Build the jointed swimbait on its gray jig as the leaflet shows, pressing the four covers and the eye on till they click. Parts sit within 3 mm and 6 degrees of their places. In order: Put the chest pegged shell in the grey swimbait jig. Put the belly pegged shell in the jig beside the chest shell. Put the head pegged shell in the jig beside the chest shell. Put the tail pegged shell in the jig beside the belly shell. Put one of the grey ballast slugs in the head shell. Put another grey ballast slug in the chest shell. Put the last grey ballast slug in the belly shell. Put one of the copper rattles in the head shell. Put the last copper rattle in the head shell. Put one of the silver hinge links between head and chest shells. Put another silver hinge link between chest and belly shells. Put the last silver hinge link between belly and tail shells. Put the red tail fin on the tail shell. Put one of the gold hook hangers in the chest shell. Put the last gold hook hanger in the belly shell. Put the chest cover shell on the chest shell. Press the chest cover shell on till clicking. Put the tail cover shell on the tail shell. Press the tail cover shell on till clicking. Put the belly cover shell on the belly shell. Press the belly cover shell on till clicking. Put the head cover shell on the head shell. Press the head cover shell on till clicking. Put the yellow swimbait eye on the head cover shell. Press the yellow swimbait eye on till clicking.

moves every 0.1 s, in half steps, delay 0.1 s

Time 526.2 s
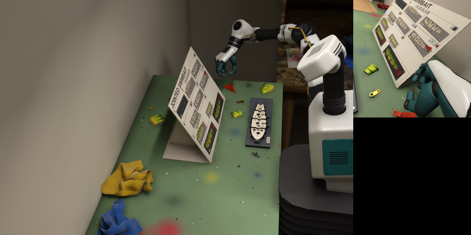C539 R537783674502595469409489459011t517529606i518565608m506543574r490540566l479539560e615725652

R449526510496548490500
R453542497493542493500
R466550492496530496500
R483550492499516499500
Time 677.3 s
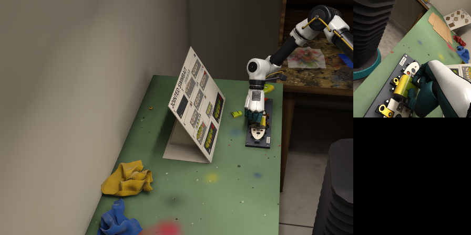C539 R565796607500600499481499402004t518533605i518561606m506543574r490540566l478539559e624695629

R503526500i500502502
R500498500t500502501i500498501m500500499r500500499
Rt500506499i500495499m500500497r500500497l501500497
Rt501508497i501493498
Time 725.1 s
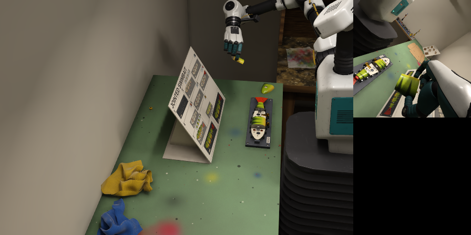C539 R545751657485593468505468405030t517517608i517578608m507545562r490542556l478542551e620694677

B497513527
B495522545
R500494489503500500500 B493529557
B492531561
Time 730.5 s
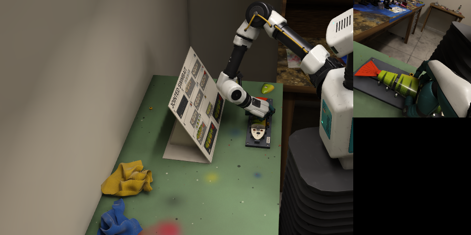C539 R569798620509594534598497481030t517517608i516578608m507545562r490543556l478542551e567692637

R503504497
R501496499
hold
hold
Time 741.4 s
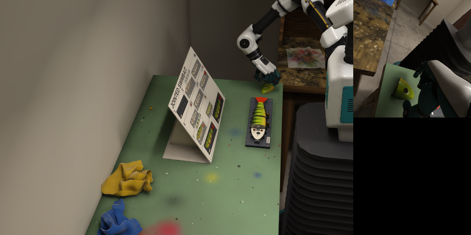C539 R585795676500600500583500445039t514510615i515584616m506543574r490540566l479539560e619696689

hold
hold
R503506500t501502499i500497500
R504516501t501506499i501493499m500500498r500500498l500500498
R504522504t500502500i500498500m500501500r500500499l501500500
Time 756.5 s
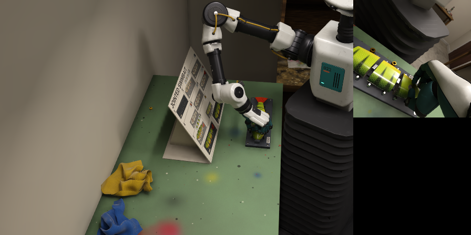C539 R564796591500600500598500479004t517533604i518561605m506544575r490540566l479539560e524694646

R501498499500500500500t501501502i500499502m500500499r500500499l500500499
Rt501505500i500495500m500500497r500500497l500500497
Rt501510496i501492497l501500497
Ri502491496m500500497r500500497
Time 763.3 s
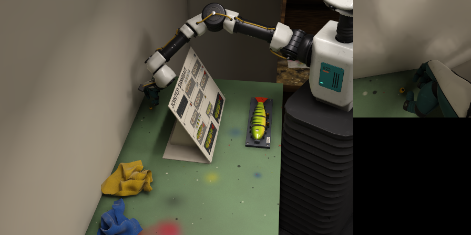C539 R454796650497600505445494583013t517527606i517566608m507544574r490540566l479540559e526703660

R501526499
R500528497501500501500
R501528499
R503524500
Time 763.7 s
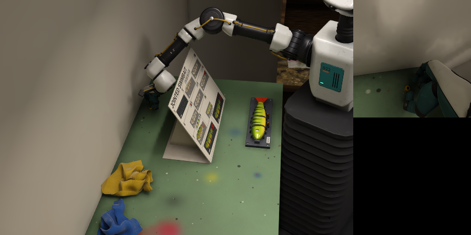C539 R453803650497600505445494583013t517527606i517566608m507544574r490540566l479540559e523704654

R504518501
R504510501
R503502500
hold
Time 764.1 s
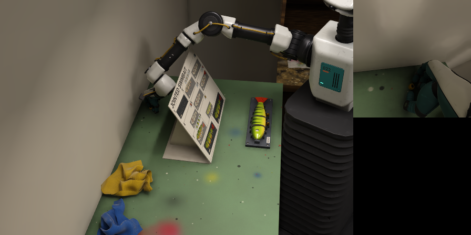C539 R453806650496600505445494583013t517527606i517566608m507544574r490540566l479540559e522705651

hold
Rt501504501i501495500
hold
Rt501504501i501495500
Ri500495500
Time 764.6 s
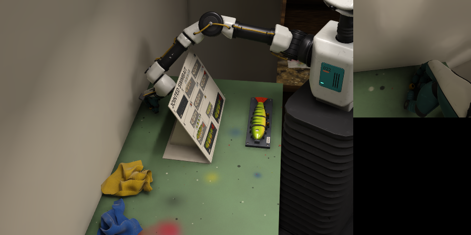C539 R453806649496600505445494583008t517530606i518562608m507544574r490540566l479540559e522705651

Rt500502500i500495500
Rt500502500i500495500
Rt500503501i501495500
Rt500499500i500499499
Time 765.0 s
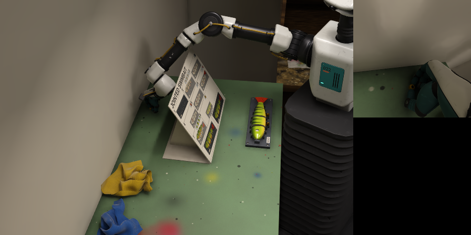C539 R453806650496600505445494583004t517532606i518557608m507544574r490540566l479540559e522705651

Rt501502499i501497498m500500498r500500498l500500499
Rm500500497r500500497l500500497
hold
R504498501t500502500m500500497r500500497
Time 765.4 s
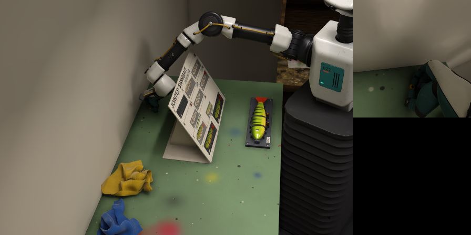C539 R453806650496600505445494583003t518533605i519557608m507544572r490540564l479540557e522705651

R504496501m500500497r500500497l501501498
R504490501m500500497l501501498
R504482501
R504468501m500500497r499501498l500500498
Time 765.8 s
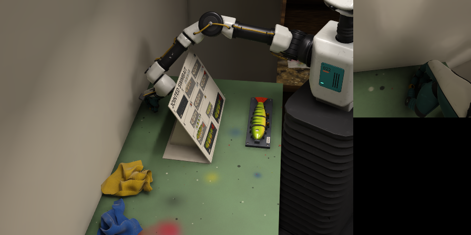C539 R453806650496600505445494583002t518534606i519557608m507544569r490540561l479540555e523705652

R504458501
R506452500
R503454500
R503470500
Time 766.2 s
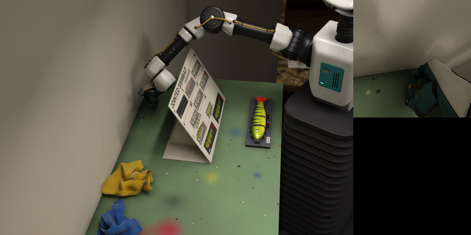C539 R453798650496600505445494583002t518534606i519557608m507544566r490541559l479540553e525702658

hold
R504496501
hold
R504492501
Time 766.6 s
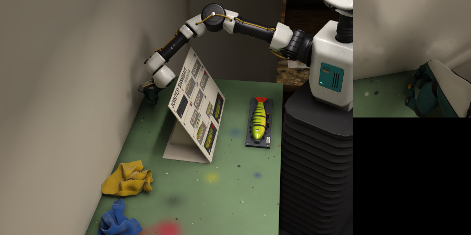C539 R453796650496600505445494583002t518534606i519557608m507544566r490541559l479540553e525702659

R504478498
R504462496500502500500
R505446489496508502500
R507434481494512503500
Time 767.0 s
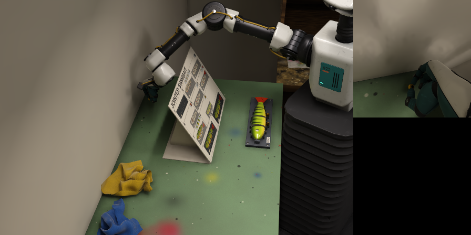C539 R453789649496600504447494584002t518534606i519557608m507544566r490541559l479540553e527700662

R508430474492516506500
R511428469490520504500
R515422464489524506500
R519416463487526505500
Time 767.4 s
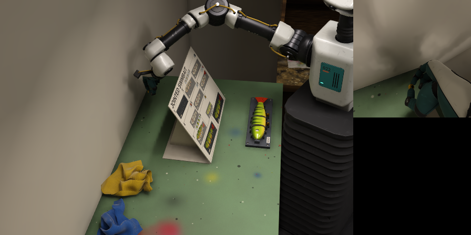C539 R455775642493600498459498591002t518534606i519557608m507544566r490541559l479540553e529694662

R526412461486528506500
R529410461486530506500
R536406460485532505500
R541404459484534502500
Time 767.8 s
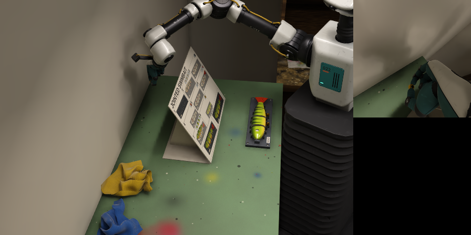C539 R460756633487599490480507598002t518534606i519557608m507544566r490541559l479540553e532685660

R549408461484534502500
R553414462487532502500
R559420465487530499500
R563424463487532499500
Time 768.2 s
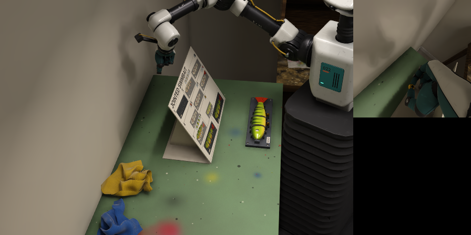C539 R470738625483597484503517599002t518534606i519557608m507544566r490541559l479540553e537676658

R569432466489534497500
R574440466489536495500
R577458463490536493500
R576480464493536490500
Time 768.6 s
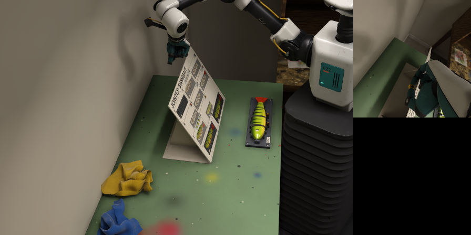C539 R485727617481596481529524593002t518534606i519557608m507544566r490541559l479540553e542669657

R574510466494534489500
R571534466495534487500
R569556466497532486500
R567570467498532484500
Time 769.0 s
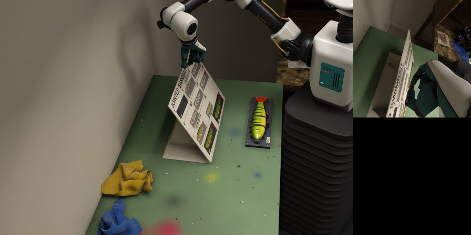C539 R500733610484597483553523582002t518534606i519557608m507544566r490541559l479540553e542669656

R569580469500534486500
R571584469500534486500
R576582470501534487500
R577576471501536487500t500502498i500497500
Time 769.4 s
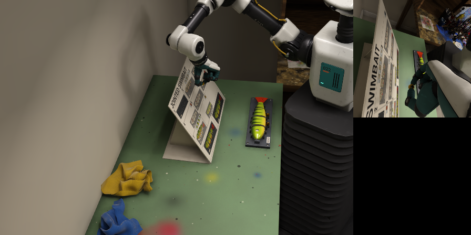C539 R514750604490599487573516567002t518534606i519557608m507544566r490541559l479540553e537674654

R581570473503540489500
R581566473503540491500
R581560473503540491500
R581558475503542491500
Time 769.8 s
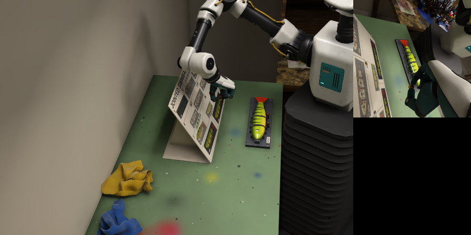C539 R531764598494599492590509543002t518534606i518558609m507544566r490541559l479540553e533678652

R582554478503544491500
R582554481504544490500
R583554482504544490500
R583554485503544489500
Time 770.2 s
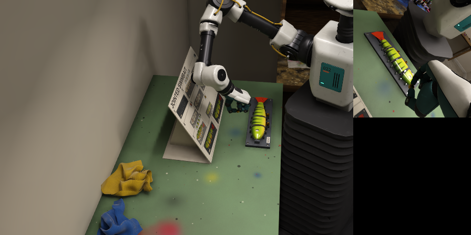C539 R548776594499600498599502513002t518534606i518558609m507544566r490541559l479540553e530684651

R579552487503542489500
R572552488503540489500
R551550493501528493500
R531544496500516494500
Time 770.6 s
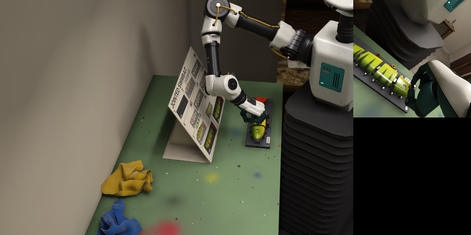C539 R562788592506600500599494486002t518534606i518558609m507544566r490541559l479540553e526692651

R514526500
Rt500501499i501496497
R503498500499502501500
hold
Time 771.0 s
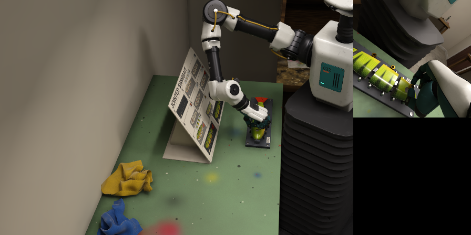C539 R563791592507600500598493483002t518534606i519557608m507544566r490541559l479540553e525694651

hold
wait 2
R501498499
R500500497
hold
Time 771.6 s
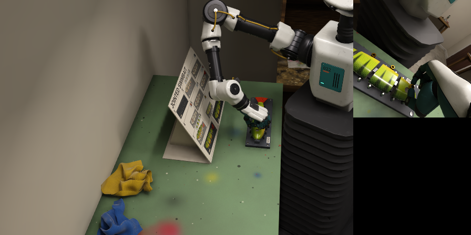C539 R563791592507600499598493482002t518534606i519557608m507544566r490541559l479540553e525694650

hold
hold
R503498500
R504504498500498500500
R504508498
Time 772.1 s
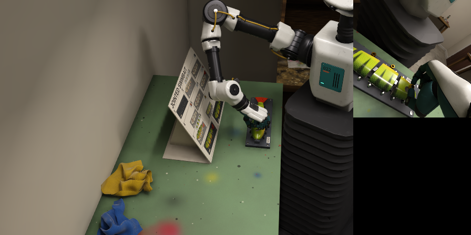C539 R563792592507600499598493482002t518534606i519557608m507544566r490541559l479540553e525694649

R501510499
R501508499
R503506500
R503504500
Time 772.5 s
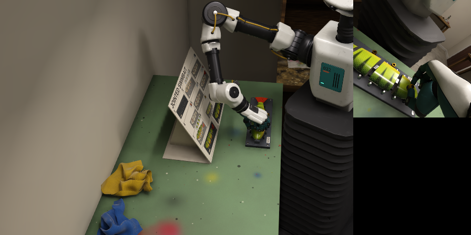C539 R563794592507600500598493483002t518534606i519557608m507544566r490541559l479540553e524694647

R503504500
R503502500
R503502500
R503504500
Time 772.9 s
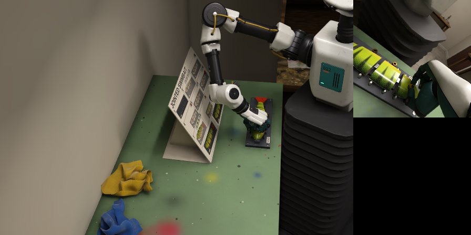C539 R563795592507600499598493483002t518534606i519557608m507544566r490541559l479540553e524695647

R503504500
R503496500
hold
hold
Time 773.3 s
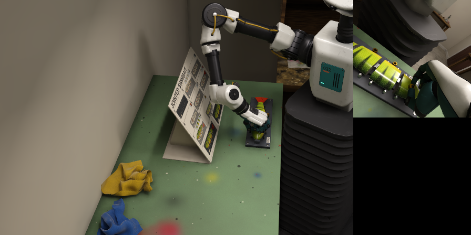C539 R563796592507600499598493483002t518534606i519558608m507544566r490541559l479540553e524695646

R503498500
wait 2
Ri500497499
Rt500501500i500499500
Rt500499500i500501500
R501498499t500497500i500503500
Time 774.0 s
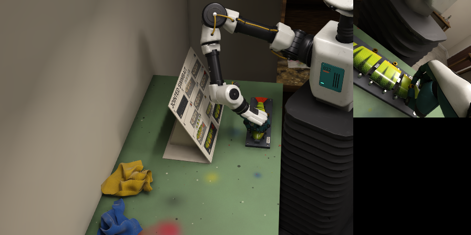C539 R563796592507600499598493483002t518534606i519558608m507544566r490541559l479540553e524695646

Rt500495501i500505500
hold
Rt500498500
hold
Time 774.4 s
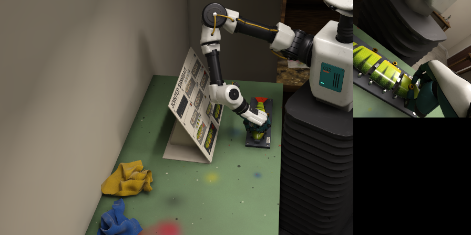C539 R563796592507600499598493483009t518530606i519562608m507544566r490541559l479540553e524695646

Rt500500499
R503494500t500501500i500501500m500500502r500500501l500500501
R503488500i499501500
R503480500m500500503r500500502l500499502
R503472500m500500504r500500502l501499504
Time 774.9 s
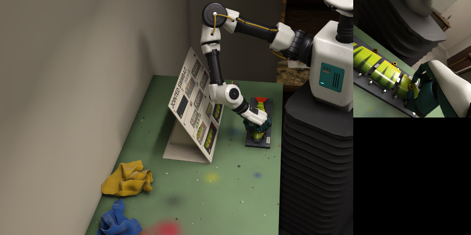C539 R563794592507600499598493483009t518530606i518564608m507544568r490541560l478540554e524694648

R503468500m500500505
R503468500r500500502l501499504
R503478500m500500503r500500502l500500502
Rr500500502
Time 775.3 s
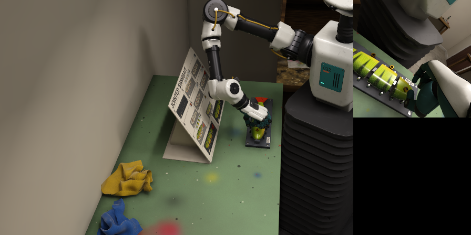C539 R563789592507600499598493483009t518530606i518564608m507544573r490541563l479539558e526693652

Rr500500502l500500501
hold
Rt500504500i501495500r500499502
R503502500500500503500t500505500
R503506500500500506500i501495500
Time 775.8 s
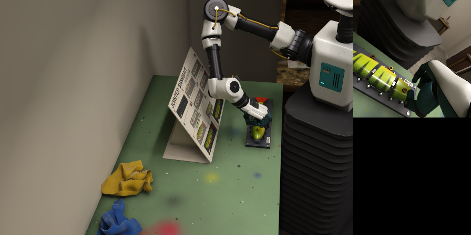C539 R563788592507600499598493483006t518532606i518562608m507543574r490540566l478539560e526693651

R506508500500500506500i500495500
R506508500500500506500i500495500
R503508500500500506500t499501500i500495500
R503510500t500502500i501495499
